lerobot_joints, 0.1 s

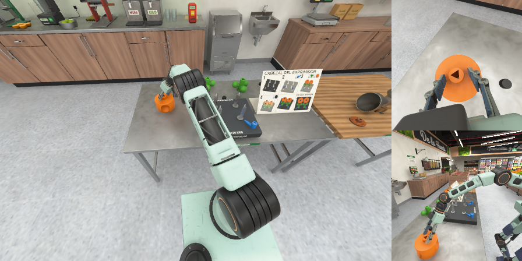R joints -17 68 -11 49 42 38 -54, 805 252 63, 42 37 -83, 66 -75 0, 66. Torso joints 374. Base. Camera -7 125 672, 60 -8 -80, -13 -99 0
{"j1.pos": -17.2, "j2.pos": 68.1, "j3.pos": -10.8, "j4.pos": 49.3, "j5.pos": 41.6, "j6.pos": 37.7, "j7.pos": -53.5, "grip.pos": 48, "t1.pos": 374.0, "forward.pos": 0.0, "left.pos": 0.0, "turn_left.pos": 0.0}

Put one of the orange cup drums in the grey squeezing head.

{"j1.pos": -17.2, "j2.pos": 68.0, "j3.pos": -10.8, "j4.pos": 49.5, "j5.pos": 41.6, "j6.pos": 37.6, "j7.pos": -53.6, "grip.pos": 19, "t1.pos": 373.9, "forward.pos": 0.2, "left.pos": -0.1, "turn_left.pos": 0.0}
